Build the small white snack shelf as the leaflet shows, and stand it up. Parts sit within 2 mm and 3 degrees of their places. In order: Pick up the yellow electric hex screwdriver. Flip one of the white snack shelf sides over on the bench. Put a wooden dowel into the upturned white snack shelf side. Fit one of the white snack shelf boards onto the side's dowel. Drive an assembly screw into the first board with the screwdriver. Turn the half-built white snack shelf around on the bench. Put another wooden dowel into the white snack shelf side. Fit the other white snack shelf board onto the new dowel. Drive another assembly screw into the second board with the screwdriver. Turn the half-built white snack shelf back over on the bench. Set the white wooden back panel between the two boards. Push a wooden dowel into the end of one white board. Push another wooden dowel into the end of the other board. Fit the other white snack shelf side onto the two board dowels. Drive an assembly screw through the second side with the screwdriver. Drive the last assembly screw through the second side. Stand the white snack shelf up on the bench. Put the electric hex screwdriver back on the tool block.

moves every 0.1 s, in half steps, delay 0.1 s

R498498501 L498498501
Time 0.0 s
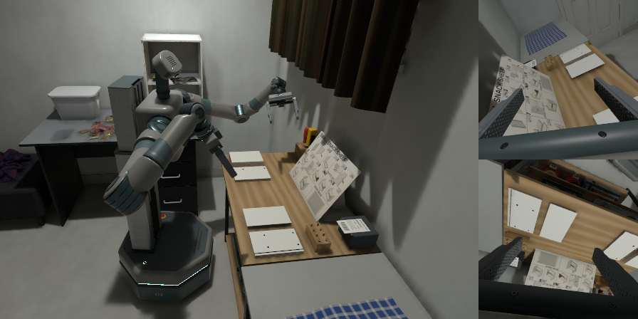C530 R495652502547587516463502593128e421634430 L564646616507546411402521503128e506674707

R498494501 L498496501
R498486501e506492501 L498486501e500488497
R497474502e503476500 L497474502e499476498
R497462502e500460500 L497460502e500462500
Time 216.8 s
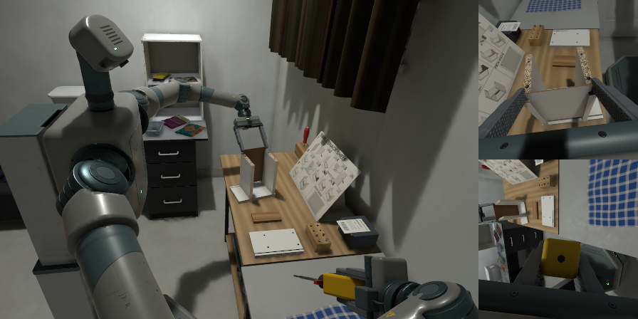C530 R559631355488569571497571430042e489614287 L526673579529564429408499462119e430606596

hold
hold
L496500501498502501510
hold
hold
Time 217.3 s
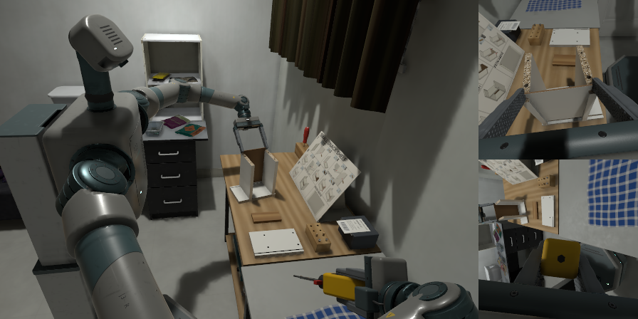C530 R559631355488569571497571430042e489614287 L525673579529564429407499462128e430606596

L499500498501500502500
hold
hold
L497484502
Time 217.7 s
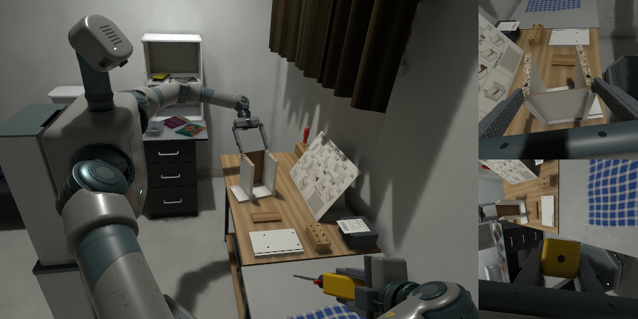C530 R559631355488569571497571430042e489614287 L525673580528564429407499462128e430606596

L494460512
L500440507500496500500
L511436492501492502500
L530452462501484502500
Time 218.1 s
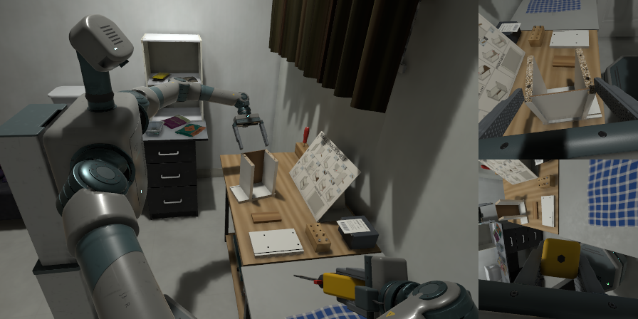C530 R559631355488569571497571430042e489614287 L525668581528565429408499462128e429605596

L549482431504478502500
L563508409504474502500
L568524398504474502500
L567532397503478500500e530506494
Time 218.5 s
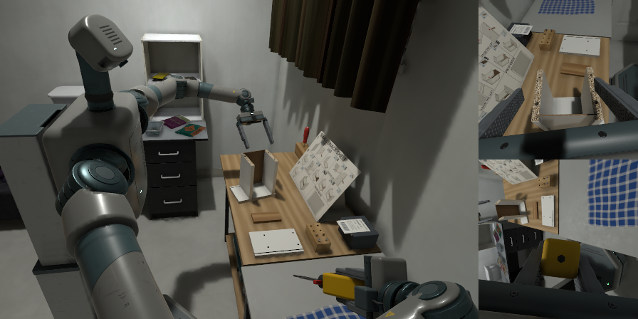C530 R559631355488569571497571430042e489614287 L535664569537567435414498449128e428603597

L564536396503480500500
L562538397503482500500
L561540399503484500500
L558542398502486499500
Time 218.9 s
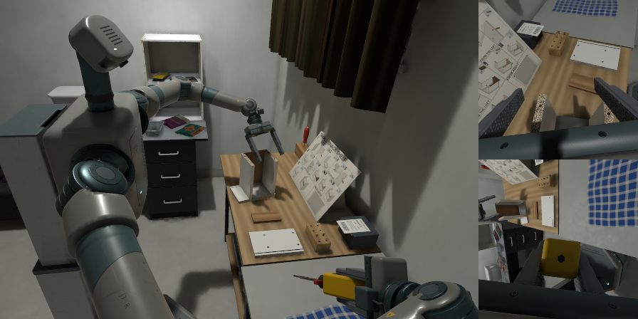C530 R559631355488569571497571430042e489614287 L545670553543568441420498440128e433604595

L558544398500486500500
L558544398500488500500
L558544398501488502500e586510466
L556544399503490500500e590506461
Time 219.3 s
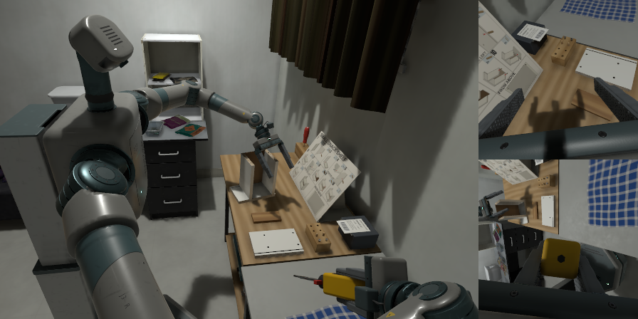C530 R559631355488570571497571430042e489614287 L558680532548569446426498433128e449608590

L556544399503490500500e597504454
L556544399502492499500
L556544399502492499500
L555546400502492499500
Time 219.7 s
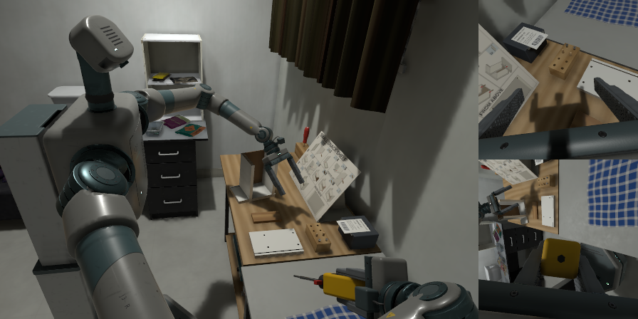C530 R559631355488569571497571430042e489614287 L567687516550570449430499429128e461608584

L555546398500492500500
L555544398500494500500
L556544399501494502500
L556542399e583530410
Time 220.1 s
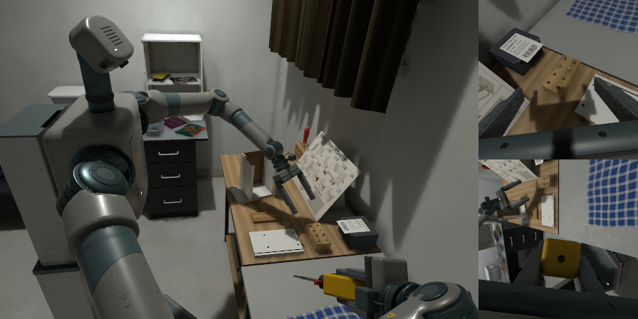C530 R559631354488569571497571430042e489614287 L579697495552570452433499426128e481613568

L557542396502496499500e577536404
L545532417e560534419
L524518451e534520451
Le515506480
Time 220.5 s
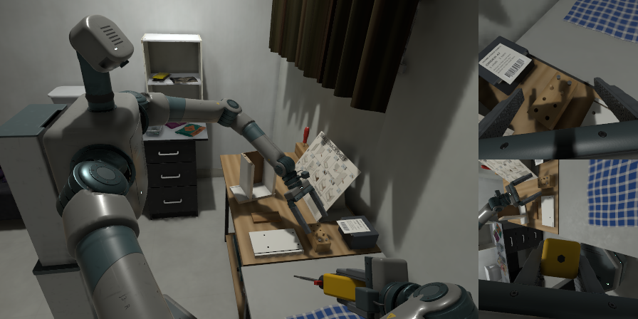C530 R559631354488569571497571430042e489614286 L589704478553571453434499425128e492618555

hold
hold
hold
hold
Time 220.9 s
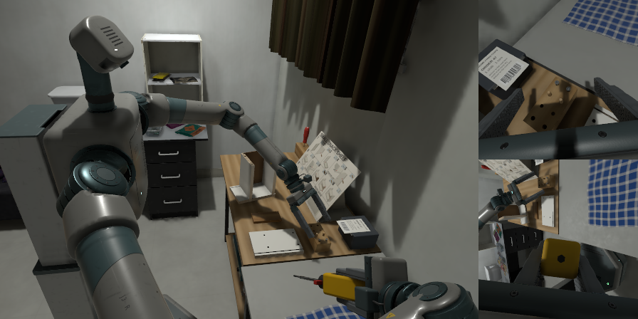C530 R559631355488569571497571430042e489614287 L589704477553571453435500424128e492617555

L497498500500500500460
L496498501500500500460
L497498502500500500460
L497498502500500500460
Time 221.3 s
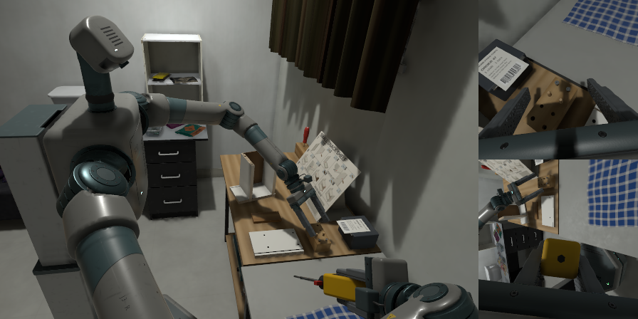C530 R559631354488569571497571430042e489614287 L589704477553571453435500424089e492618554

L496498501500500500460
L497498500500500500471
hold
hold
